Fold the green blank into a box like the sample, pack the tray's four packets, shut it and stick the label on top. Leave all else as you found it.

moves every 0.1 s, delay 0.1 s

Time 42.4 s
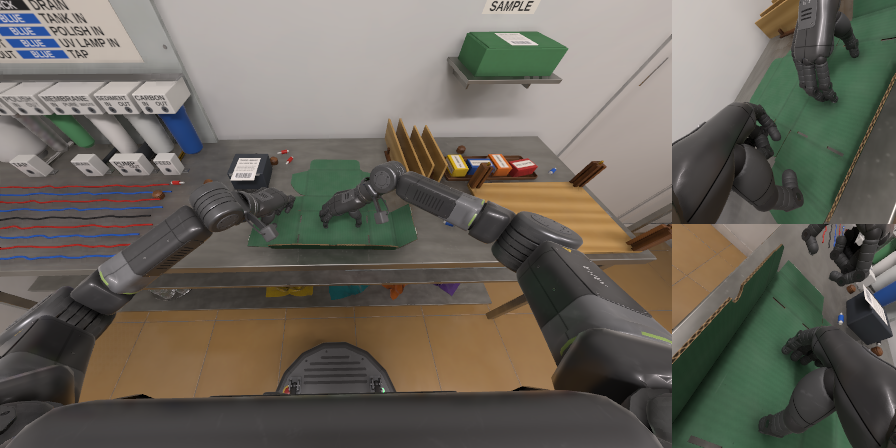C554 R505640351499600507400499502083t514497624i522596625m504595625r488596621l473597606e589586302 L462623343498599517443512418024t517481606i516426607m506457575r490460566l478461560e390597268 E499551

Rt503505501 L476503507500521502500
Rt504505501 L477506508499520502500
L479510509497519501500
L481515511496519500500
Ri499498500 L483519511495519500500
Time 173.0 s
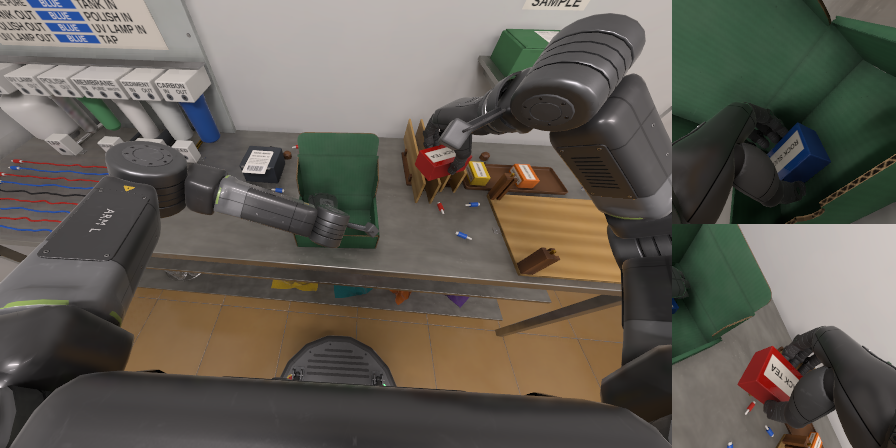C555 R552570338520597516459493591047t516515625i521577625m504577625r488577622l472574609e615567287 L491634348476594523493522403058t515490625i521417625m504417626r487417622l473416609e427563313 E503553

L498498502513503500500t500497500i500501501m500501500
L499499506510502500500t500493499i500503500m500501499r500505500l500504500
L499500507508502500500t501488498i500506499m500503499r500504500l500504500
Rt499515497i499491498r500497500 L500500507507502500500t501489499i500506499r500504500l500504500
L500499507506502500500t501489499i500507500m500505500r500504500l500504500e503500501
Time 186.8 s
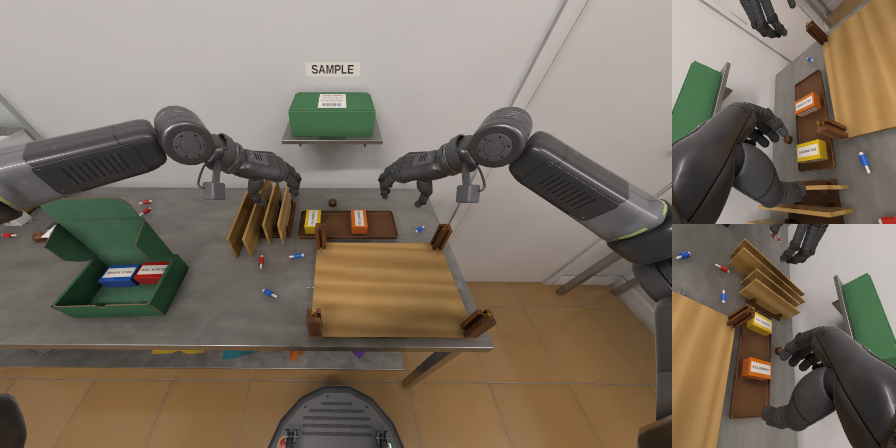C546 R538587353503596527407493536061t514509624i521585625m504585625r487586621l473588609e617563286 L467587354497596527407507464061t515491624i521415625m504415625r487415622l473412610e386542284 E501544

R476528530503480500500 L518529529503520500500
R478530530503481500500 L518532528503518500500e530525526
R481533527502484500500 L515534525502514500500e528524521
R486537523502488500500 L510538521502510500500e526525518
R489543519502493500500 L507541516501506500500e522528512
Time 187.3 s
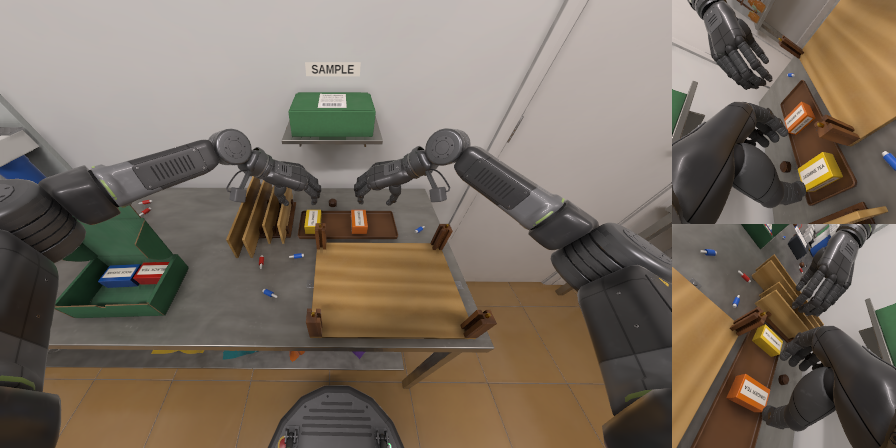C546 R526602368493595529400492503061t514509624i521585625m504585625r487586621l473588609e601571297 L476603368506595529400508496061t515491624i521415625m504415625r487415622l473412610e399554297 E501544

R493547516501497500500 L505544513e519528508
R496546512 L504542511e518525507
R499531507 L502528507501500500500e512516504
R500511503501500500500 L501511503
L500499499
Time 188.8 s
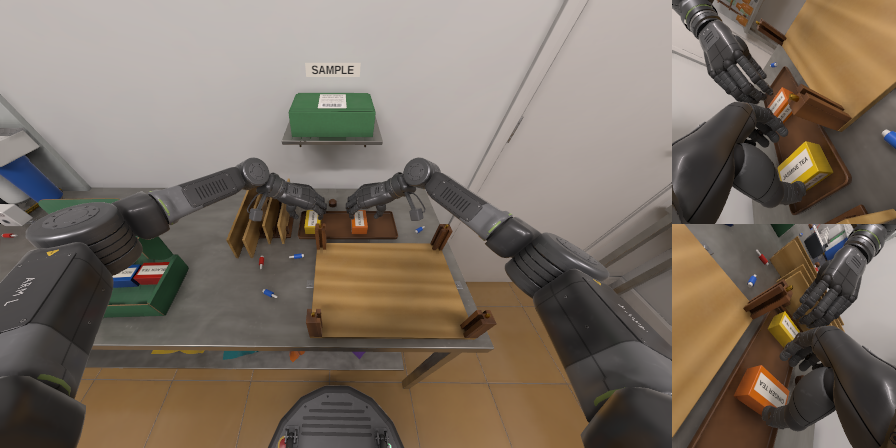C546 R523624376491595530400492496061t514509624i521585625m504585625r487586621l473588609e591581300 L478624376508595530400508501061t515491624i521415625m504415625r487415622l473412610e408566301 E501544

R493519513499500498500 L508519513499500502500
R493525513498501497500 L508525513498499503500
R497523508497502496500 L504522509497498504500
R499520504497502495500 L501519504497498505500
R499517502497501495500 L501517502497499505500
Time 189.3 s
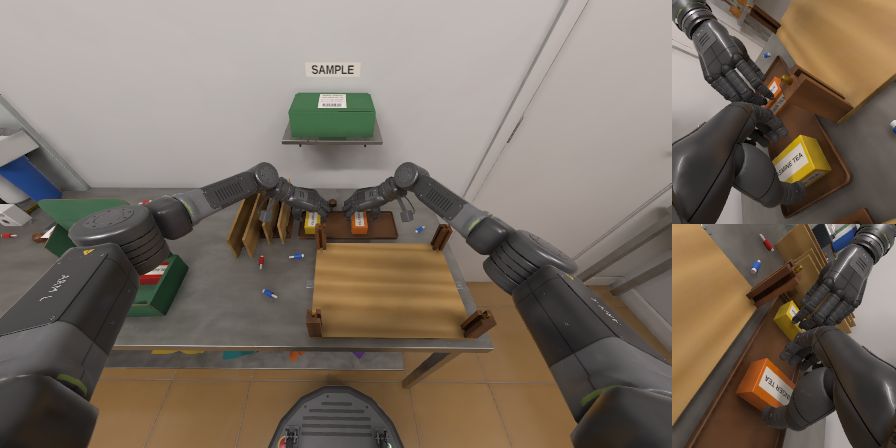C546 R521632381495596527400495498061t514509624i521585625m504585625r487586621l473588609e582582303 L480633380504596527400504500061t515491624i521415625m504415625r487415622l473412610e417571304 E501544

R500510501 L500511501
R500504500
hold
Rt501503500i500497500m500497500r500497500l500498500 Lt500496500i500503500m500503500r500503500l500501500
Rt501505500i500495500m500495500r500495500l500496500 Lt500493500i500506500m500505500r500505500l500503500
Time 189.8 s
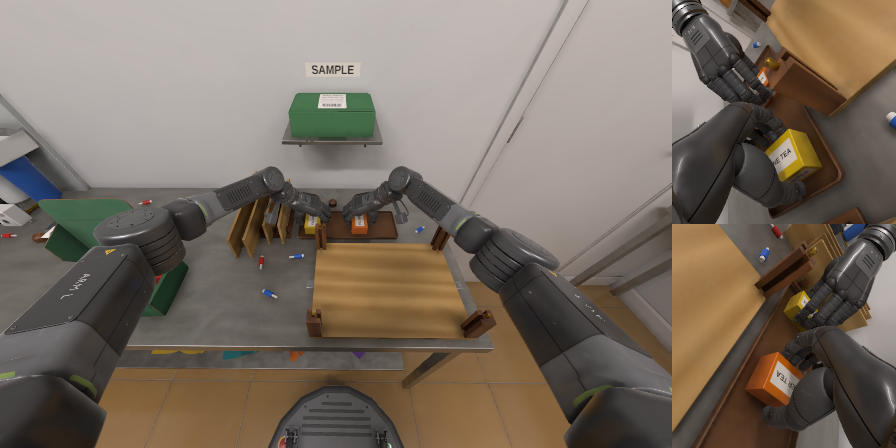C546 R521638382499597524400500498061t514509624i521585625m504585625r487586621l473588609e577582304 L480638381500597524400500499061t515491624i521415625m504415625r487415622l473412610e422572305 E501544

R499499499i500495500m500495500r500495500l500496500 L501499499r500505500l500503500
Rt500504500i500495500m500495500r500495500l500496500 Lt500495500i500505500m500505500r500505500l500503500
Rt500504500i500495500m500495500r500495500l500496500 Lt500501500i500505500m500504500r500505500l500503500
Rt500504500i500495500m500495500r500495500l500496500 Li500499500m500504500r500505500l500503500
Rt500502500i500499500m500499500r500495500l499494500 Lt500495500i500501500m500499500r500501500l500506499
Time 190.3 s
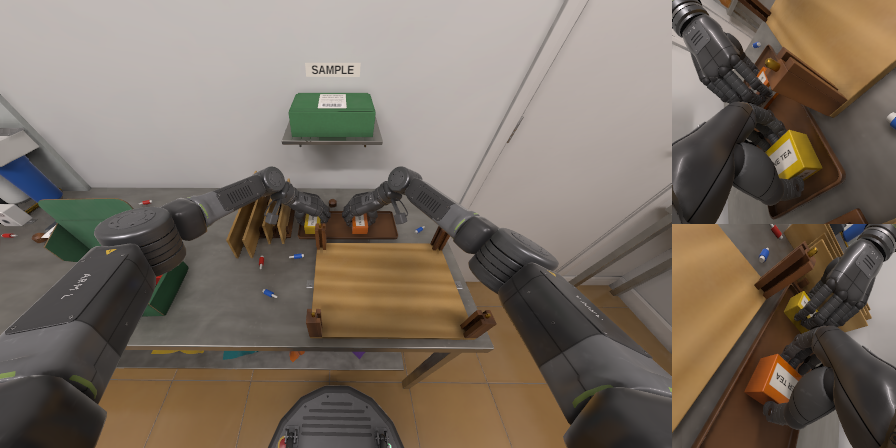C546 R520638382499597524400500498050t515513625i521578625m504578626r487578621l473581609e577582304 L480638381500597524400500499050t515486624i521422625m504421625r487422622l473417610e422572305 E501544

Rt500508499i500498499m500499499r500499500 Lt501487499i500504500m500499500r500501500
Rt500515498i500495499m500498499r500499500 Lt501484498i500507499m500502499r500503499
Rt500516498i500494499m500497499
Rt500515498i500492499m500495499l500498500 Lt500486498i500509499m500505499l500502500
Ri500491499m500494499
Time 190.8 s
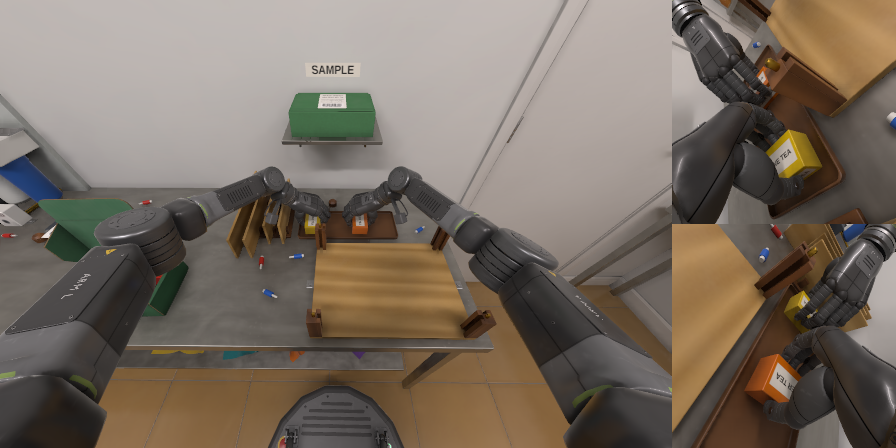C546 R520638382499597524400500498047t516515624i521577625m504577625r487577622l472575609e577582304 L480638381500597524400500499047t515484624i521422625m504422625r487423622l473424609e422572305 E501544

Rr501497499 Lm500504500
Rl500499500
hold
R499498499 L501499499
L501498499
R499494499 L501495499
R500488498 L500488498
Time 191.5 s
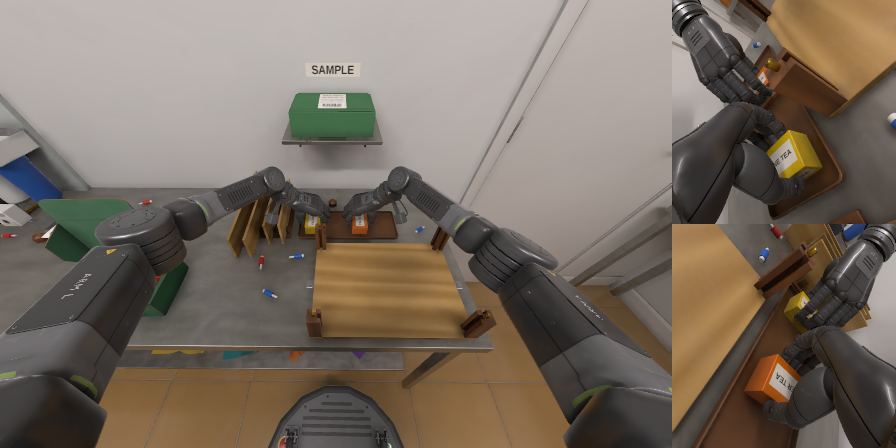C546 R520638382499597524400500498047t516515624i521577625m504577625r488576621l472573609e577582304 L480638381500597524400500499047t515484624i521423625m504422625r487423622l473425609e422572306 E501544

R500472497 L500473497e492482502
R501458494e514481503 L500457494
R501446490e519476502 L501446490
R501443485500501500500e521475500 L500442486
R501446482500502500500 L498446482500498500500
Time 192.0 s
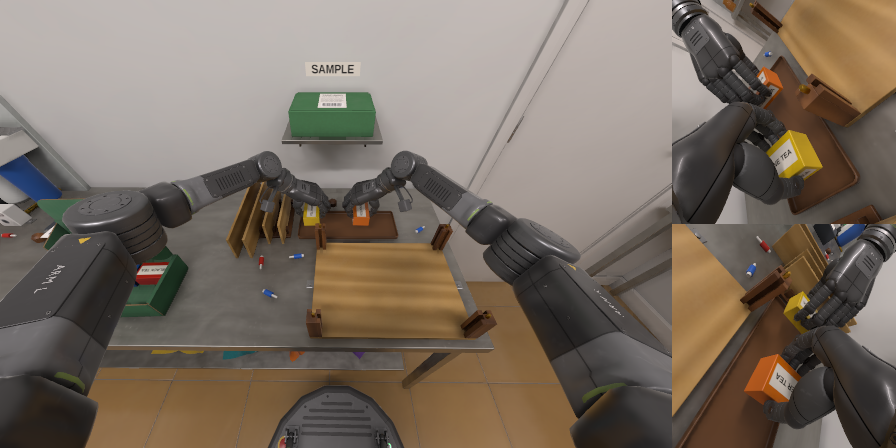C546 R520623380499597525400500498046t516515624i521577625m504577625r488576621l472573609e583576305 L480623379500597525400500499047t515484624i521423625m504422625r487423622l473425609e417563305 E501544

R504450480499504500500 L496450481500495500500
R509458478499509500500 L493458478499491500500
R514466476500513500500 L490466477499487500500
R517473475500517500500 L487472475500484500500
R519476474500519500500t499515498i500493499m501496499r500499500 L485476474500482500500
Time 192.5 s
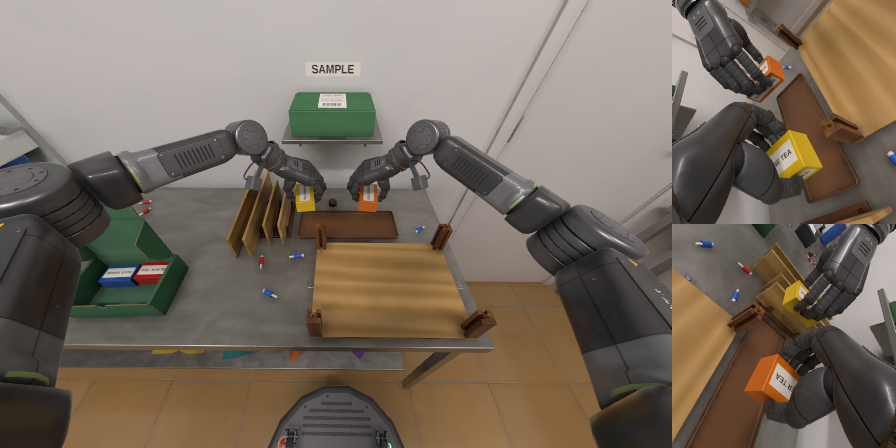C546 R524600370503597524401500510046t516515624i521577625m504577625r488576621l472573609e596567301 L478600370497597524401500487047t515484624i521423625m504422625r487423622l473425609e405549300 E501544

R520478473500520500500e519494490 L484477474500481500500e476474479
R520478473500520501500e528486481 L483478475500481500500t499486498r501503500e479474479
R520478474500520501500 L484478475499481500500
R521478474500520501500 L484478475499480500500
R520479473499520500500 L484478475500480500500
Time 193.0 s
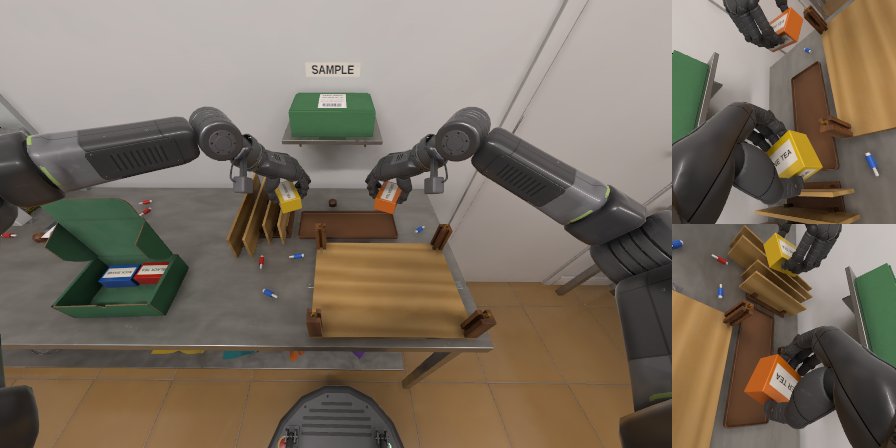C546 R534589358510597523409499542047t515515624i521577625m504577625r488577621l472573609e611561293 L470589358489597522410500457047t515484624i521423625m504422625r488423622l473425609e393537289 E501544

R520478474499520500500 L483478475500480500500
R520478474499520500500 L484478475500481500500
R520478474500520500500 L484478475499481500500
R520478474500520500500 L484478475499481500500
R519479476500518500500 L485479476500482500500e493486483
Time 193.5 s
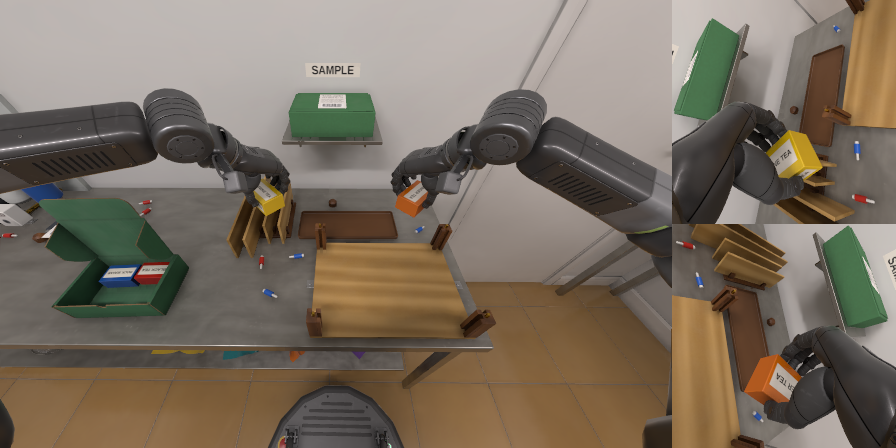C546 R545579346517597518429499571047t515515624i521577625m504577625r488577621l472573609e620555285 L461579346483597518429500429047t515484624i521423625m504422625r488423622l473425609e385530279 E501544

R512486484499512500500 L491486484500488500500
R505494493 L496494493
hold
hold
hold
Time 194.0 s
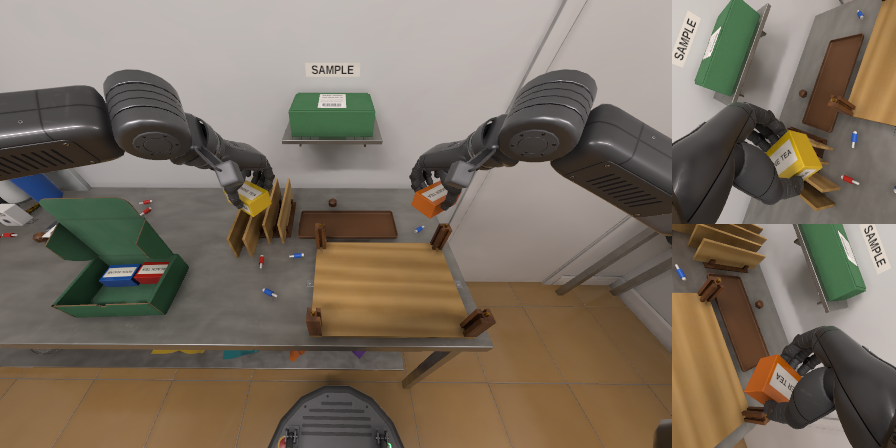C546 R550573339519597514443500582047t515515624i521577625m504577625r488577621l472573609e622552282 L457573339480597514443500418047t515484624i521423625m504422625r488423622l473425609e383526275 E501544

hold
hold
R500499498 L501498498
R500499498
Rt501515498
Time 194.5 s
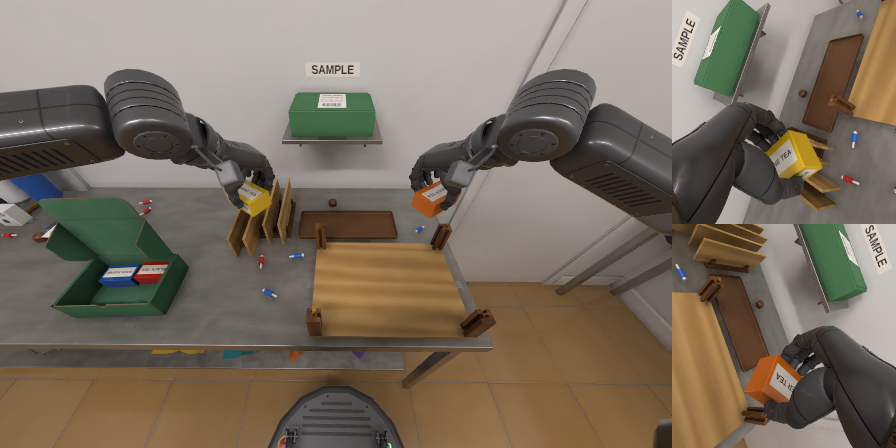C546 R550573339519597514443500582047t515515624i521577625m504577625r488577621l472573609e622552282 L457573339480597514442500418047t515484624i521423625m504422625r488423622l473425609e383526275 E501544

hold
hold
B500502500
B499506500
B497513501
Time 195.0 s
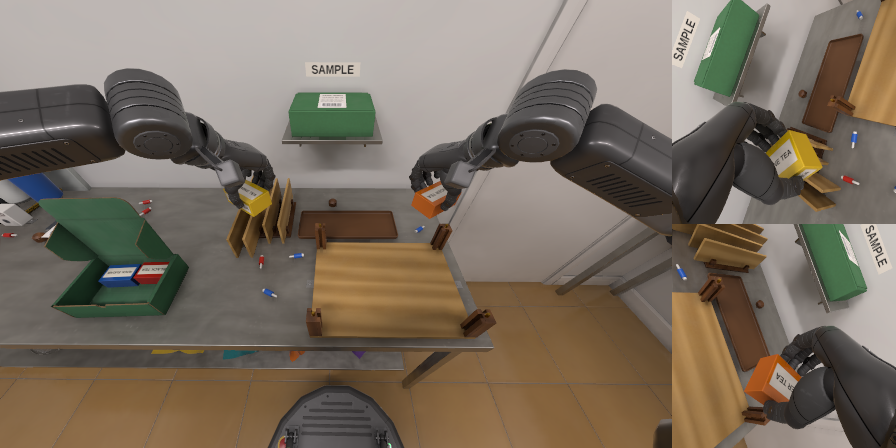C546 R550573339519597514443500582047t516515624i521577625m504577625r488577621l472573609e622552282 L457573339480597514442500418047t515484624i521423625m504422625r488423622l473425609e383526275 E501544

B496521501
B495528502
B494535502
B493541502
B492547502
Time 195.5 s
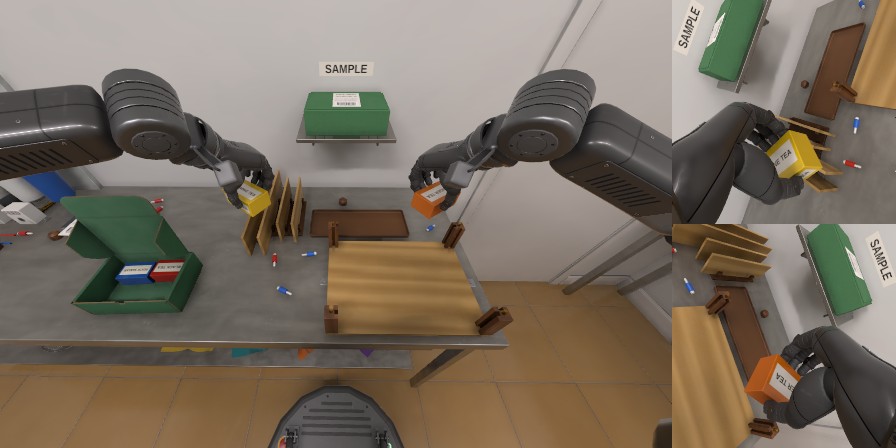C546 R549573339519597514443500582047t516515624i521577625m504577625r488577621l472573609e621552282 L457573339480597514442500418047t515484624i521423625m504422625r488423622l473425609e382526274 E501544

B490552503
B490556503
B489560503
B489564503
B488567504
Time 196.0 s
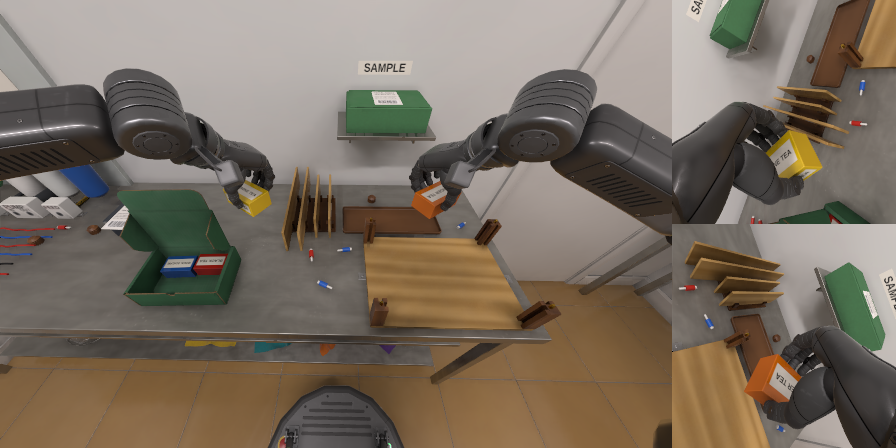C546 R550573339519597514443500582047t516515624i521577625m504577625r488577621l472573609e622552282 L457573339480597514442500418047t515484624i521423625m504422625r488423622l473425609e383526275 E501544

B488569504
B487569504
B487570503
B487570503
B488569504
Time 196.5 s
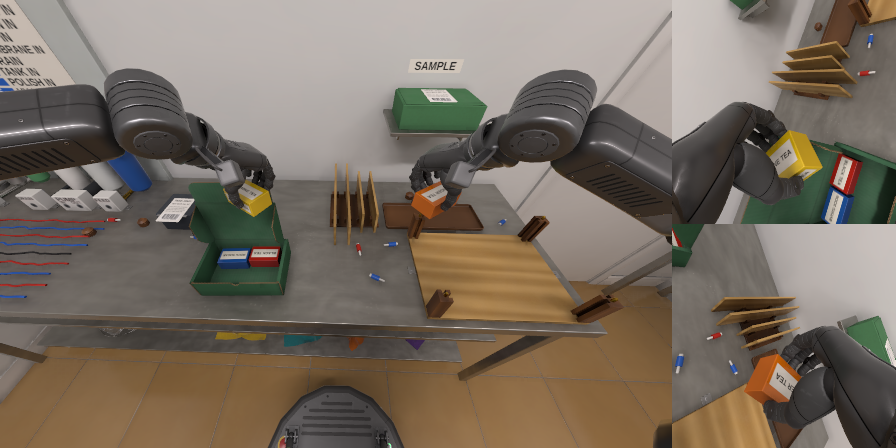C546 R550573339519597514443500582047t516515624i521577625m504577625r488577621l472573609e622552282 L457573339480597514442500418047t515484624i521423625m504422625r488423622l473425609e384526275 E501544

L499499499 B488566504
B488564503
B489560503
B490557503
B491553503
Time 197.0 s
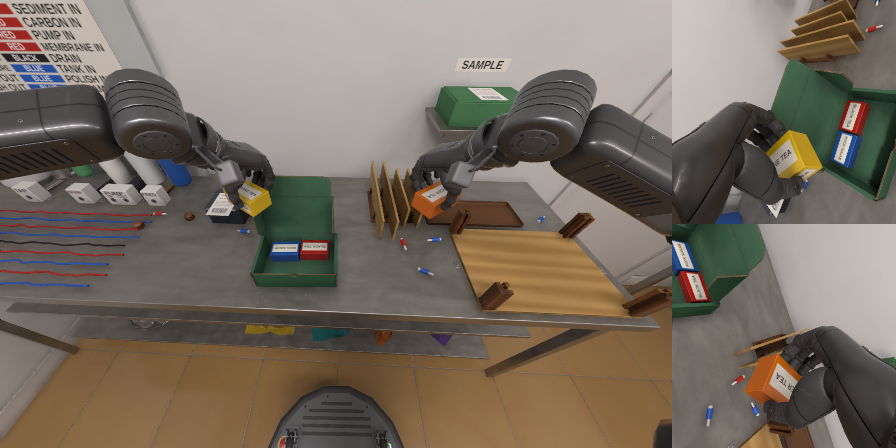C546 R550573339520597514443500582047t516515624i521577625m504577625r488577621l472573609e623552282 L457573339481597514442500418047t515484624i521423625m504422625r488423622l473425609e384526275 E501544

B491548502
B492542502
B493536502
B495529502
B496522501
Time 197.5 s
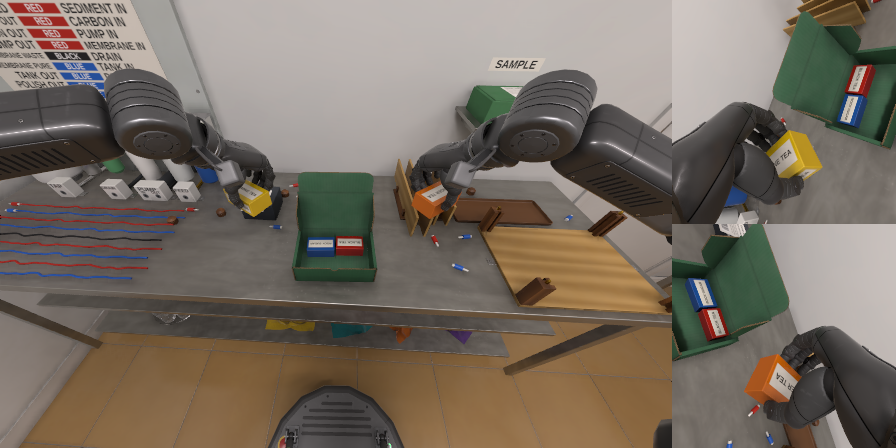C546 R550573339520597514443500582047t516515624i521577625m504577625r488577621l472573609e623552282 L458573339481597514442500418047t515484624i521423625m504422625r488423622l473425609e385526275 E501544

B498514501
B499507500
hold
hold
hold
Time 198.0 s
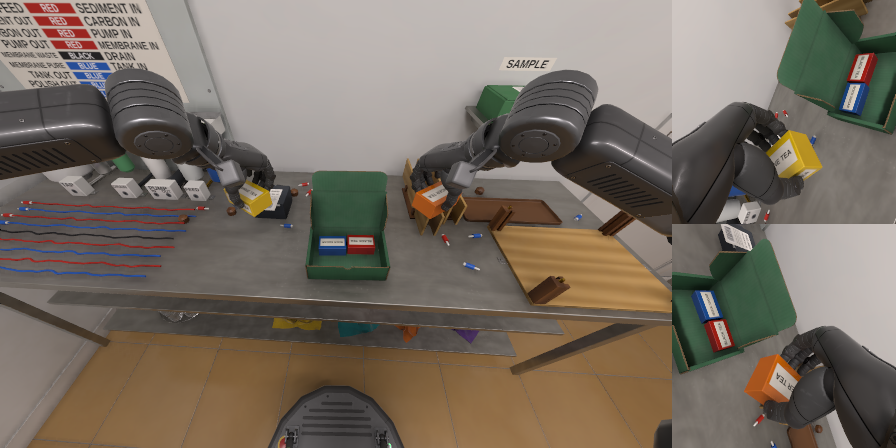C546 R550573339520597514443500582047t516515624i521577625m504577625r488577621l472573609e623552282 L458573339480597514442500418047t515484624i521423625m504422625r488423622l473425609e384526275 E501544

hold
hold
E499502
E493513
E486526
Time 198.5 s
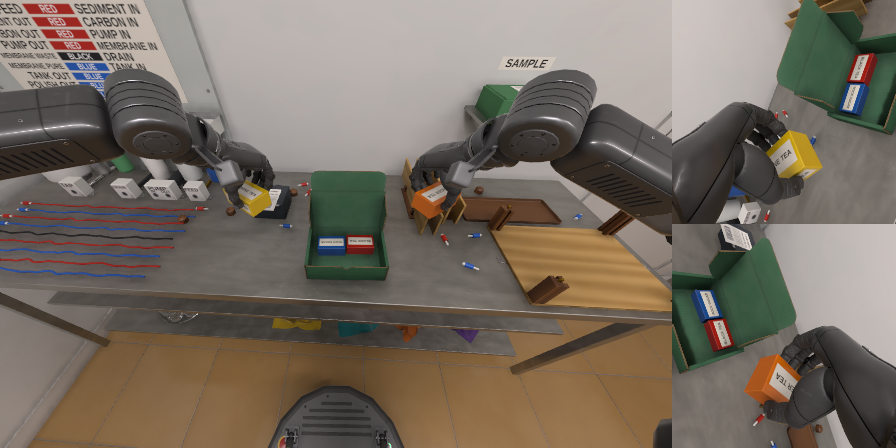C546 R550573339519597514443500582047t516515624i521577625m504577625r488577621l472573609e622552282 L457573339480597514442500418047t515484624i521423625m504422625r488423622l473425609e384526275 E501544

E484530
hold
hold
hold
hold
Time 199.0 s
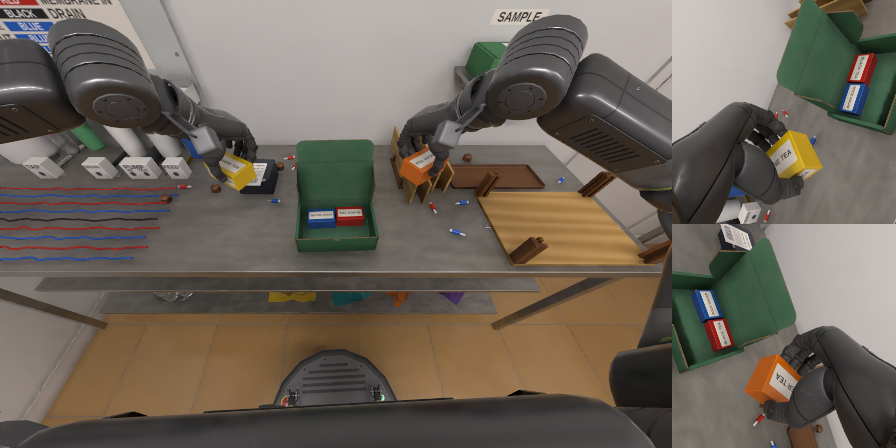C553 R543571343519597515438500578047t516515624i521577625m504577625r488577621l472573609e619549290 L451571337480597513447500415047t515484624i521423625m504422625r488423622l473425609e381524269 E497550

hold
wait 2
L520510496500496500500
L541521494500492500500
L554528492500491500500
L555528493500490500500e546490543
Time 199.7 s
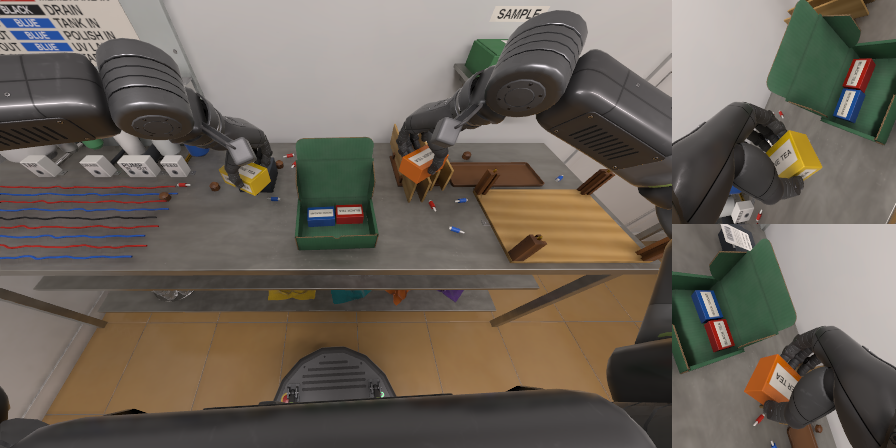C553 R543571343519597515438500578047t516515624i521577625m504577625r488577621l472573609e619549291 L461576336479597511453500412047t515484624i521423625m504422625r488423622l473425609e386522275 E497550

L552528493501490500500e551493541
L548528495501489500500e554498539
L541531500500487500500e553507536
L534533507500484499500e552513532
L526537514500482500500e548520528
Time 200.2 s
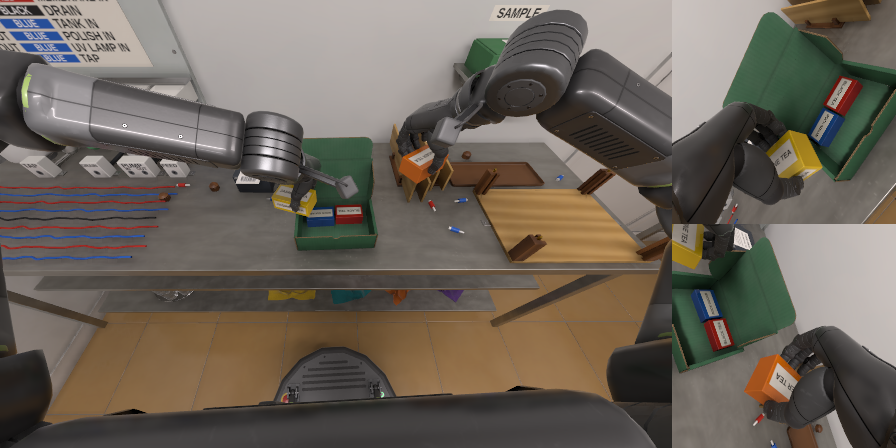C553 R543571343519597515438500578047t516515624i521577625m504577625r488577621l472573609e618549291 L484591335477597507471500404047t515484624i521423625m504422625r488423622l473425609e410520295 E497550

L520538519501481500500e543523523
L517538521501480500500e541525519
L515538520501481498500e536529516
L506539514500488492500e509530509
L495538506501495485500e480531502
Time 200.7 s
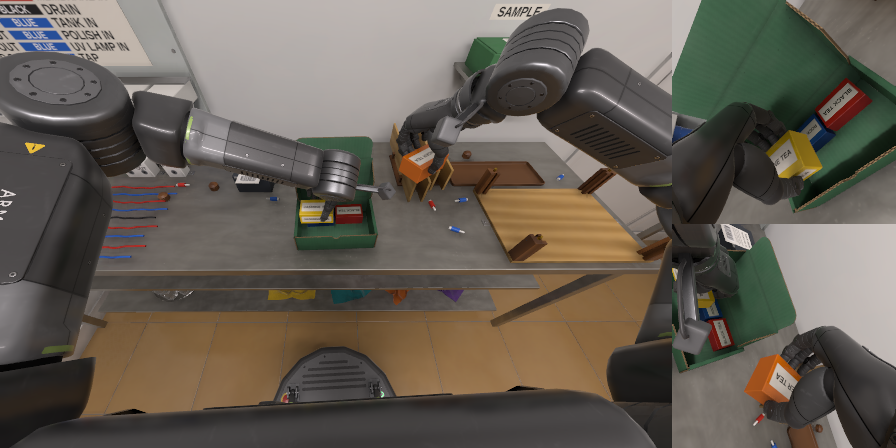C553 R543571343518597515438500578047t516515624i521577625m504577625r488577621l472573609e618550290 L494611345477597499504500400047t515484624i521423625m504422625r488423622l473425609e432532307 E497550

L488538501501499482500e468532498
L489533499501500482500e467529495
L493528499501501487500e479524496
L496520499501500492500t500489498i499506499m501503499r499502500
L499513499500500496500t500496500i500502500m500501500r500501500
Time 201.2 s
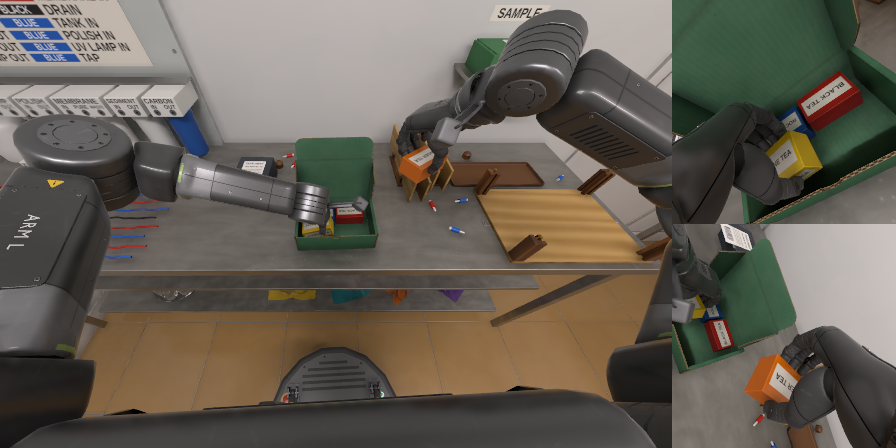C553 R543571343519597515438500578047t516515624i521577625m504577625r488577621l472573609e619549290 L492628346503600500505500400047t515484624i521423625m504422625r488423622l473425609e421547306 E497550

L499508499500500498500t500501500i500499500m500499500r500499500l500499500
L499503499t500501500i500499500m500498500l500498500
Lt500501500i500498500m500497500r500498500l500497500
Lt500502500i500497500m500496501r500497500l500497500
L499497499t500505500i500494500m500493501r500494500l500494500
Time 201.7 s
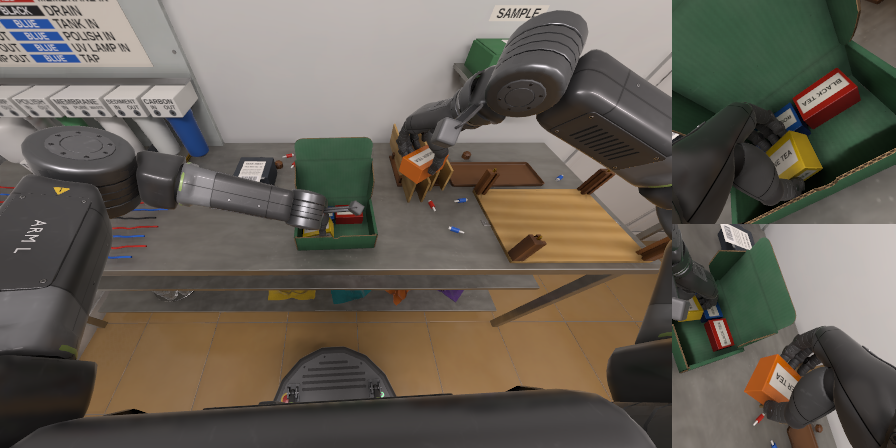C553 R543571343518597515438500578047t516515624i521577625m504577625r488577621l472573609e618549290 L491631346506600501506500400050t515487625i521422625m504422625r487421622l473423609e419550306 E497550

L499480499t500506500i500493500m500492501l500492500
L498460498500501501500i500494500m499492500e493472496
L495449494502504503500i500499500m500499500l500496500e492465494
L492453489503508505500t500499500m500502500e487465491
L488462483504512508500e486470489
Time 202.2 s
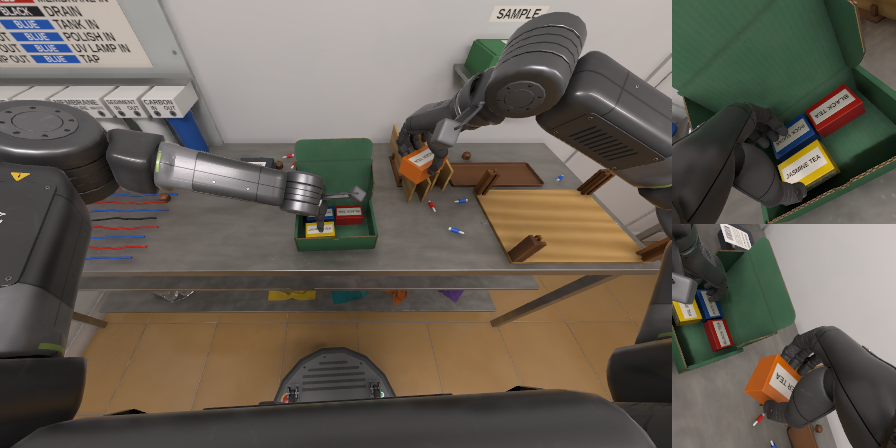C553 R543571343518597515438500578047t516515624i521577625m504577625r488577621l472573609e618549290 L490617345503600502502502400063t515492625i521415625m504414625r487416622l473413609e417542304 E497550

R496500498500501500500 L484465481505515509500i500501500e485472487
R480513494500505500500 L483469479506516511500e482472485
R463524489500509500500 L482468480506517511500
R452532486500511499500 L480469481505517510500
R451531487501512499500 L478467484504517509500
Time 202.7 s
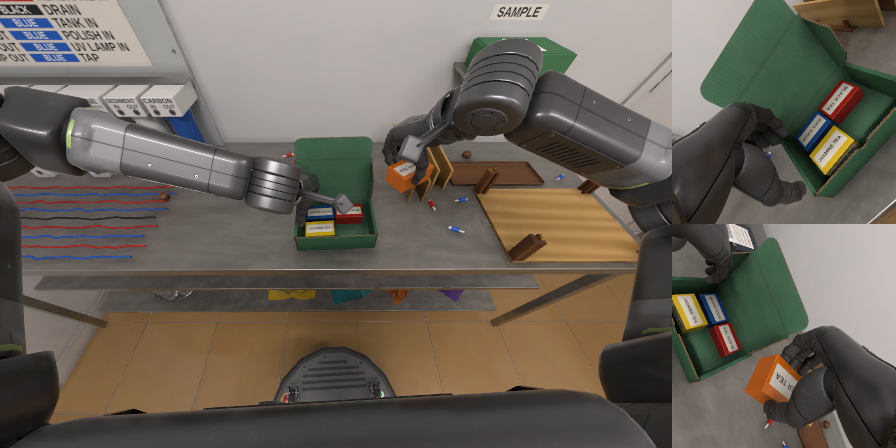C553 R534577340519597513444500583047t516515624i521577625m504577625r488577621l472573609e614550295 L482600336488598512475509404060t515491625i521416625m504416625r487416622l473413609e409527297 E497550

R455533490501513499500t502515497m499496499 L474470488503516507500
R462533495500514500500 L469470494501516505500e462486464
R470533502500515500500 L465471500500516502500e457491457
R476532509500515500500 L463471504499516501500
R481533513501516500500t499514498i499492499r500498500 L462471505498516501500
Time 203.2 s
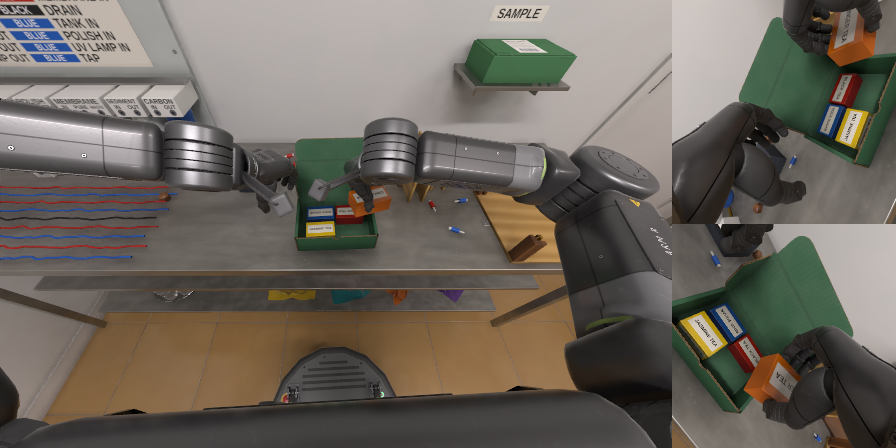C553 R515594338523597508466500594046t517516624i521577625m504577625r488577621l472573609e593557309 L468585333484597520448509415060t515491625i521416625m504416625r487416622l473413609e393519281 E497550

R484532516501517500500e471516509 L461470505498516501500t500501500i500499500m500499500r500499500l500499500
R485533517500517500500e470514508 L462470505499516501500
R486530516500516500500 L465472504499515502500
R491520510500510500500 L478481502499510501500
R498506504501504500500 L492492500
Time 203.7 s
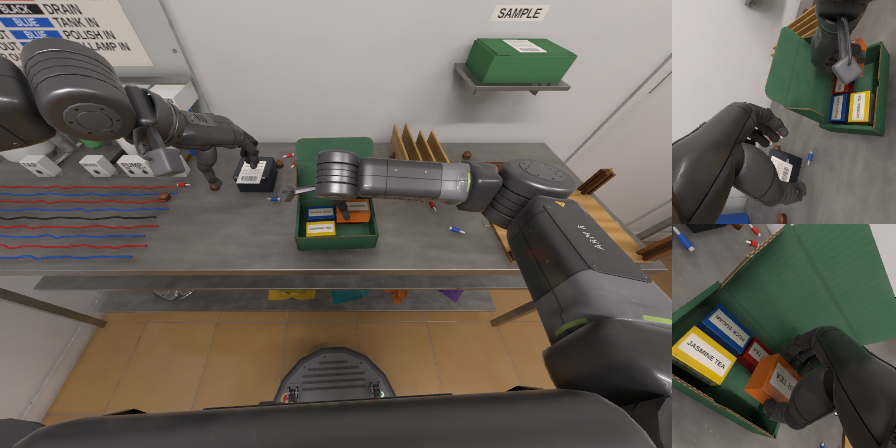C553 R507611346525597501493501600046t517516624i521577625m503577625r487577622l472573609e578565314 L450571335488597521428506431061t515491625i521415625m504415625r487415622l473412609e378522261 E497550

R502499500 L501499499500501501500
hold
Rt498514498m501495499r500497499
L500499499
hold
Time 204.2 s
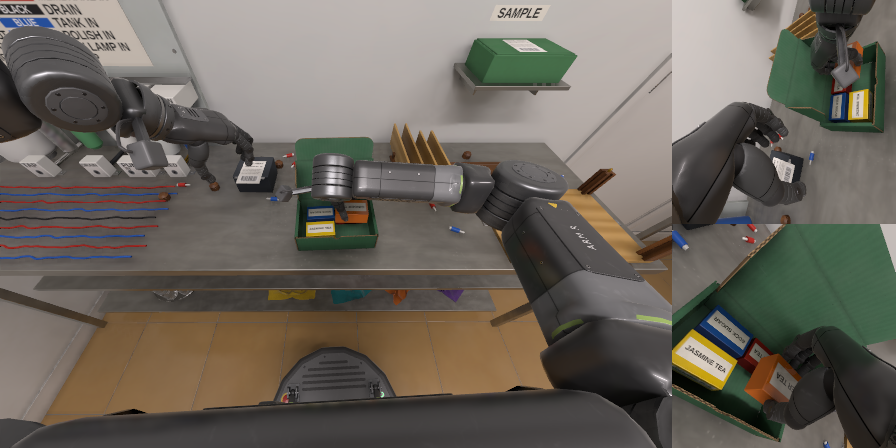C553 R507611346525597501495500600047t516515624i521577625m504577625r487576621l472573609e576567314 L449571336488597521427506432061t515491625i521415625m504415625r487415622l473412609e376523260 E497550

hold
hold
hold
R506514501500500509500
R509529501499500516500
R512538501499500519500
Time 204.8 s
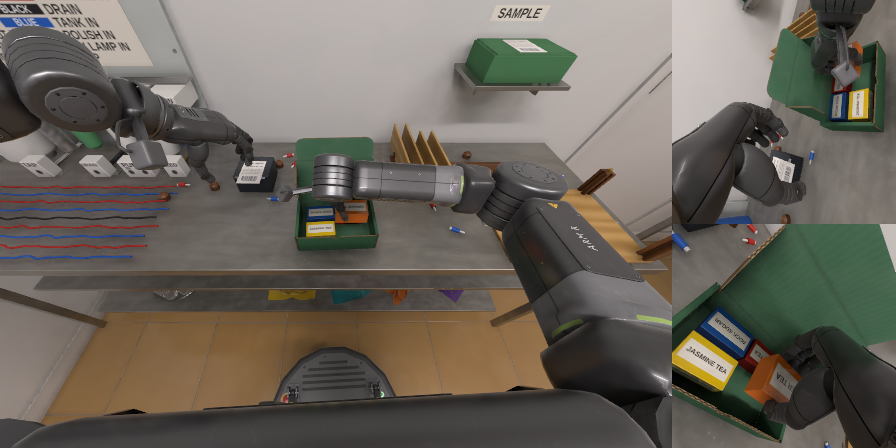C553 R507613347521598502494500600047t516515624i521577625m504577625r487577621l472573609e578568313 L449571336488597521427506432061t515491625i521415625m504415625r487415622l473412609e377523260 E497550

R510535501500500517500
R507528500500500513500
R504520499500500509500t499511499i500494500m500497500r500499500
R502513499t500504500i500498500m500499500
R501508500t500499500i500501500m500501500r500501500l500501500
